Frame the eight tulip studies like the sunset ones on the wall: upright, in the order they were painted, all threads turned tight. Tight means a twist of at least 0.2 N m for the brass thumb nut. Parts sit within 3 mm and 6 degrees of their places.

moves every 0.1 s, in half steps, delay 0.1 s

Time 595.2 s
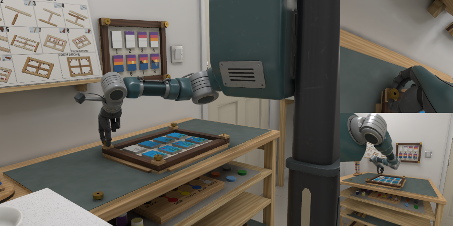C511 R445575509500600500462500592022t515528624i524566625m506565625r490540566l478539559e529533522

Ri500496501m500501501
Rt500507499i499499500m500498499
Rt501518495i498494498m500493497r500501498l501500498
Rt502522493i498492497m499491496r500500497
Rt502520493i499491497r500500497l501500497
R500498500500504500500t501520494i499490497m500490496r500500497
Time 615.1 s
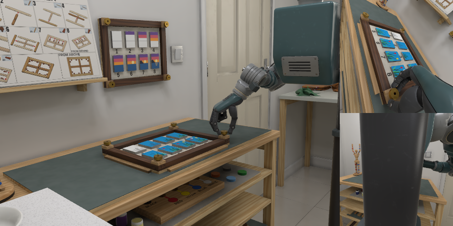C511 R549574526500600501400500494025t515526625i524567625m506566625r490543556l478542551e617532598

R500500497497402500500i500501500m500501500r500498506l501498505
R499498498497404500500r500499504l500498504e474392529
R497498500498412501500r500500506l501499505
R496498501500420500500l501499504
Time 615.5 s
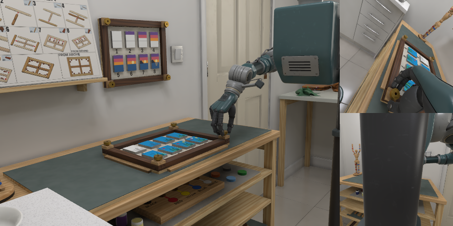C511 R549574526500600500428500431028t515525625i524568625m506568625r490540561l478540555e616512606

R499500498500420500500r500500504l501499504
R499498498499416498500l500500502
R500498497499412498500
R499498496499408498500
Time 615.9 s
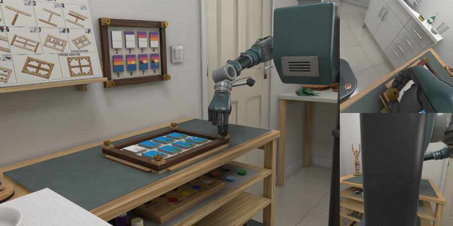C511 R549574527500600500478500402029t515525625i524569625m506568625r490540565l479539559e607503605

R501500494500404500500e429510465
R499500496500402500500
R499500496500404500500
R500500497500404500500e427496452
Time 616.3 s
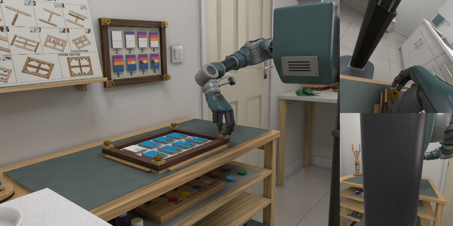C511 R549574527500600500544499410029t515525625i524569625m506568625r490540566l479539559e593506599

R500500497503404500500
R500500497503404500500
R500500497502404499500e437484445
R499500498500404500500
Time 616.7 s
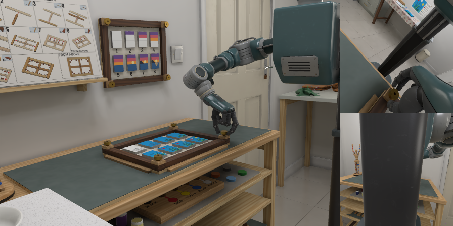C511 R549574527500600500591500460029t515525625i524569625m506568625r490540566l479539559e578505588

R499500498501408502500
R500500497503418500500e471506464
R502500499502438499500e488528477
R502500496500468500500
